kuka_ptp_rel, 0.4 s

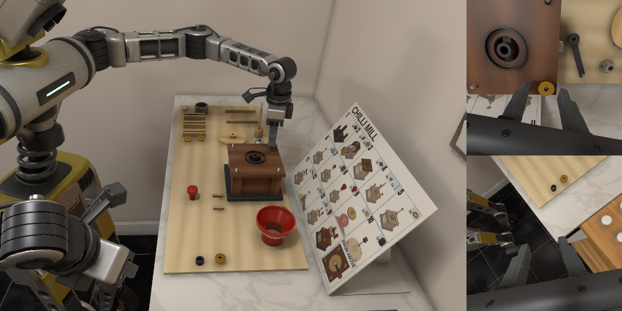R joints 111 78 -104 108 -59 78 -57, 397 -282 220, 5 50 -86, 100 -9 0, 42. L joints 89 43 -89 68 -90 90 -147, 551 303 139, 0 0 -100, -13 99 0, 42. Torso joints 478. Camera 647 -587 706, -19 79 -58, 96 27 6

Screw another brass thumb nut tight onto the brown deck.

L: PTP_REL {A1 1.42, A2 -2.76, A3 0.91, A4 3.11, A5 0.22, A6 2.01, A7 30.00}
